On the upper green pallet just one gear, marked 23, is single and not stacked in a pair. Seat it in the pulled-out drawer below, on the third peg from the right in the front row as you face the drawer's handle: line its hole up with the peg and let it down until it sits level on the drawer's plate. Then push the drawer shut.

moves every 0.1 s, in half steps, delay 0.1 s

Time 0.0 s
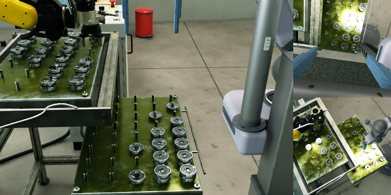C529 R503573484500600500600500505128e572533480

hold
R496502506501498502500
R490508514500494504494
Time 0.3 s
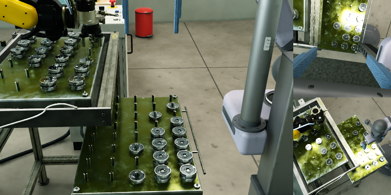C529 R502573484500600500600500505128e572533480

R479516529502488510500
R468524546504482516495
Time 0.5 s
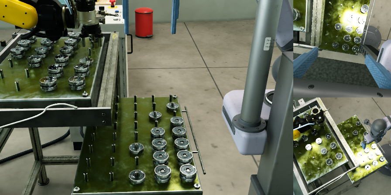C529 R501574486497600500600503508122e573533481

R461530560505476519500
R455534568508472521495
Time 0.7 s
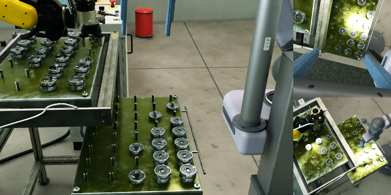C529 R497577492491600501598509516117e574532482

R452536570510472522500
R454534569514472520496
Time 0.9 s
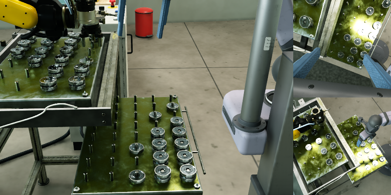C529 R491582501481598503594517529112e577531484

R455532568516472520500
R455532568518472519495
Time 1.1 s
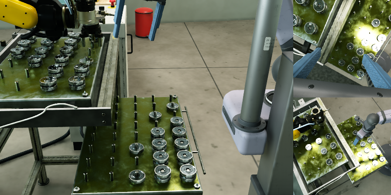C529 R487585506476597506591520537108e577531485

R457532566520472518500
R457532566521472516496
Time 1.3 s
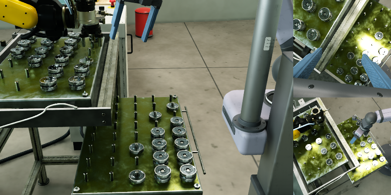C529 R481589516467594510583524551103e578531487

R458530565523472515500
R458530563523474515496
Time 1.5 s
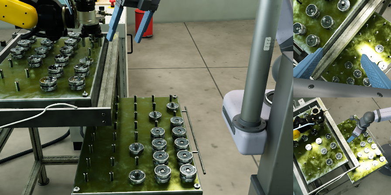C529 R477592523461591513576524561099e577532489

R460530563525474514500
R460530563526474512495
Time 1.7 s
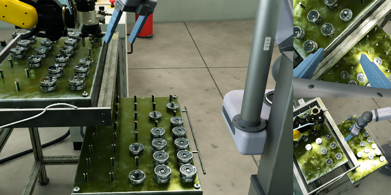C529 R473595528456588516570522568095e576532489

R457530561526476512500
R453532563528476511494
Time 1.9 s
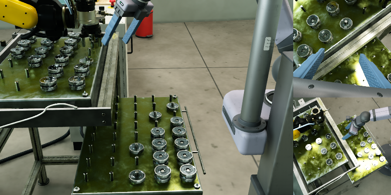C529 R469598534451585520562518576090e575533491

R444536562530476510500
R436542563529478508495
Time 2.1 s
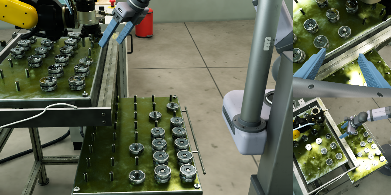C529 R464602541446581524554512583084e573534493

R429544555524482506500
R427544545517486504500
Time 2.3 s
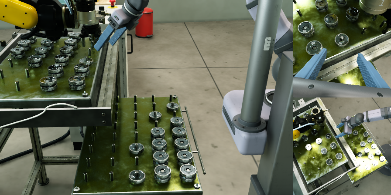C529 R457606548442577527547505588079e568538496

R438536528510490505500
R456526515
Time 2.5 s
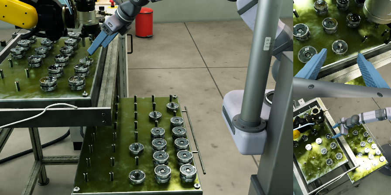C529 R449611552440575528543501590079e562543499

R476512505
hold
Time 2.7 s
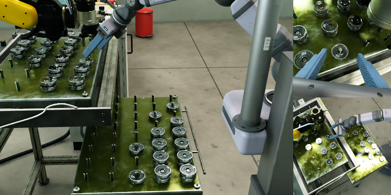C529 R445613553439574528542500591079e557548502

hold
R500498500
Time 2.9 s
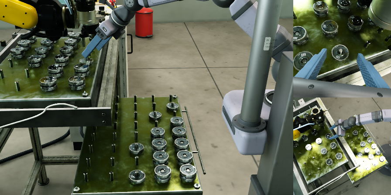C529 R445614553439574528542500591079e557548502

hold
R500500500500500500497
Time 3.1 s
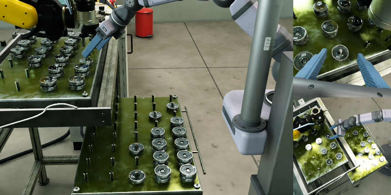C529 R445613553439574528542500591079e557548501

R496506500
R492512501
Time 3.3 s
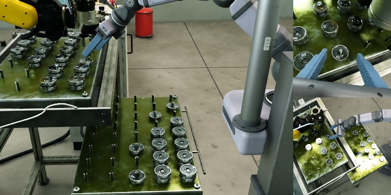C529 R444614553439574528542500591076e556548502

R484522502
R476532505500498500497
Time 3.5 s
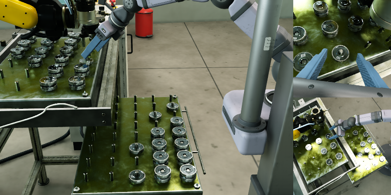C529 R444615553439574528542500591076e556549502

R474536506
R478530509
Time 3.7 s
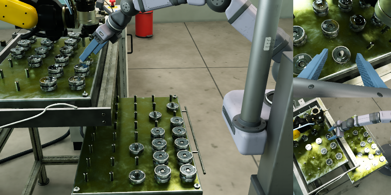C529 R440620554439574528541500591073e552554503

R483522506
R487516505
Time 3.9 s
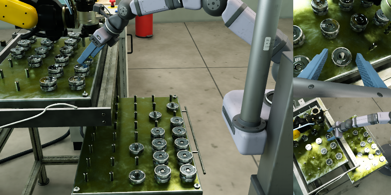C529 R438622555439574528541500591073e550556504

R491510504
hold
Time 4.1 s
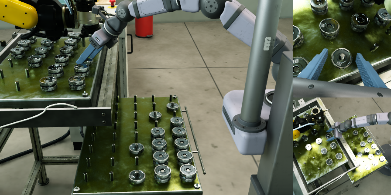C529 R437623555438574528541500591073e550557504

hold
R500500500500500500460
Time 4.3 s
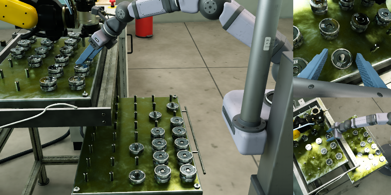C529 R437624555438574528541500591073e549558505

R500500500500500500460
R500500500500500500460
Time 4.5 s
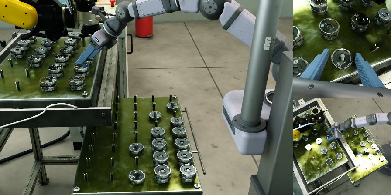C529 R437624555438574528541500591054e549558505

R500500500500500500490
R500500500500500500490
R500500500500500500490
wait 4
R500486500
R500470500
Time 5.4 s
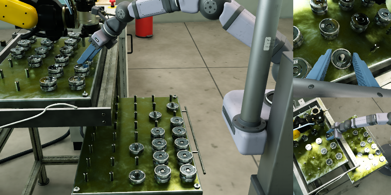C529 R437624555439574528541500591054e549558505

R500452500
R504444500
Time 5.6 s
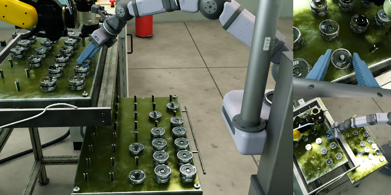C529 R437620555439574528541500591054e550557504

R517452500500498500500
R535470502500496500500
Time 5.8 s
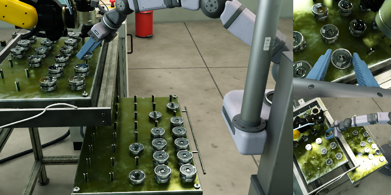C529 R437615555439574528541500591054e550556504

R565486503501492502500
R591498502500488500500
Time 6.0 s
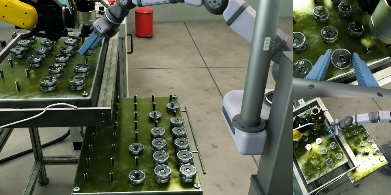C529 R442612555438574526539500592054e557549503

R608508502500486500500
R610518503499486498500
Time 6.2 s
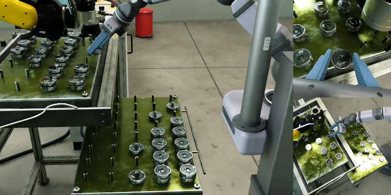C529 R450612556437573524536500593054e561545503

R610530503499486498500
R608540502499484498500
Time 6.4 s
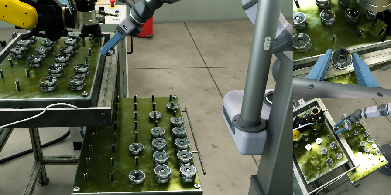C529 R462614556435573521531500595054e569539502

R603552501499484498500
R594562500501484497500
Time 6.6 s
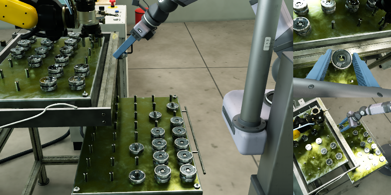C529 R473618556434573517526500597054e576535502

R588572501502484499500
R584576500500484500500
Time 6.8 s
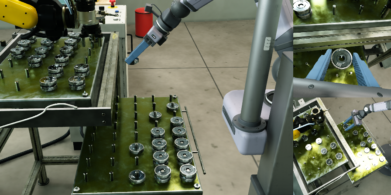C529 R483624557434574514520500598054e580534502

R580582502500484500500
R575584501499484498500
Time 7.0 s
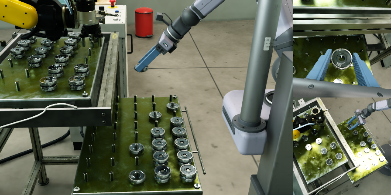C529 R494635557433573509513500599054e582535507

R573586500499486498500
R571586501502488499500
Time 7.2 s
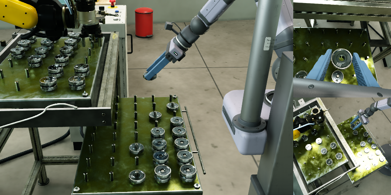C529 R502644557433574505508501600054e582537512

R571588501502488499500
R569588501500488500500
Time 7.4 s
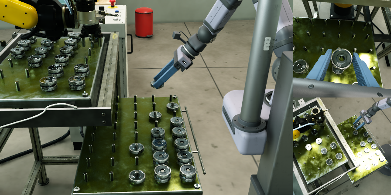C529 R510653557432574503504500600054e582541518

R565584501500490500500
R558576499499492498500
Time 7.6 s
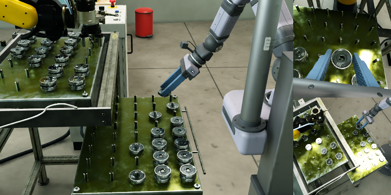C529 R516661558432573500500500600054e583544522

R542554499501494497500
R526532501502496499500
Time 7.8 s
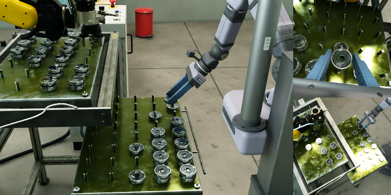C529 R522669558432574498497501600054e584548528

R513514499
hold
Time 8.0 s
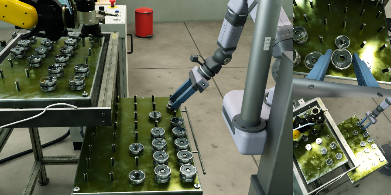C529 R525674558433574497496500600054e585551531

hold
hold
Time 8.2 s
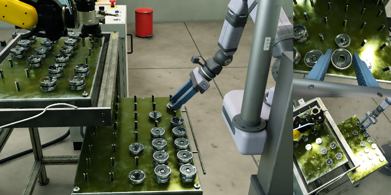C529 R525674558433574497496500600054e585551531

R500508500
R500516500
